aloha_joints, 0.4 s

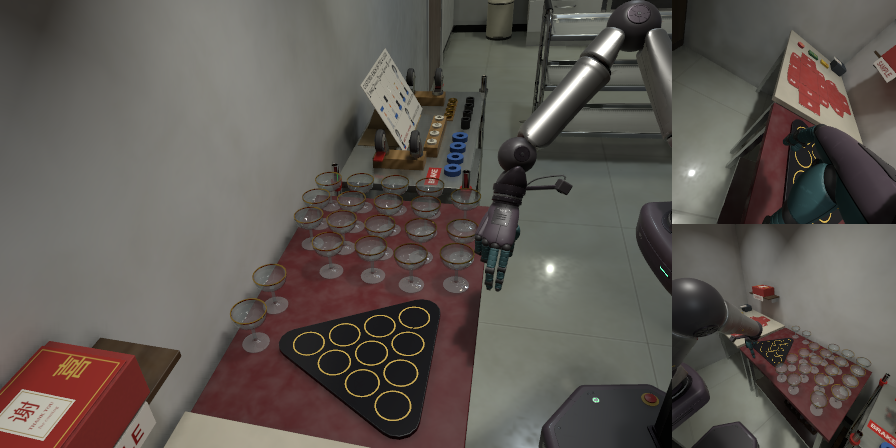R joints 68 51 66 118 -18 29 -66, 438 8 199, 0 0 -100, 43 90 0, 96, tips 15 -12 123, 24 105 124, 6 106 125, -10 40 66, -21 39 60. Torso joints 710. Base. Camera 663 944 960, 10 -83 -56, -99 -6 -9
[1.187, 0.884, 1.149, 2.061, -0.307, 0.507, -1.149, 1.00, 0.015, -0.012, 0.123, 0.024, 0.105, 0.124, 0.006, 0.106, 0.125, -0.010, 0.040, 0.066, -0.021, 0.039, 0.060, 0.710, 0.000, 0.000, 0.000]

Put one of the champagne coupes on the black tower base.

[1.188, 0.886, 1.148, 2.060, -0.308, 0.509, -1.151, 1.00, 0.015, -0.012, 0.123, 0.024, 0.105, 0.124, 0.005, 0.106, 0.125, -0.010, 0.040, 0.066, -0.021, 0.039, 0.061, 0.710, 0.093, -0.039, -0.105]
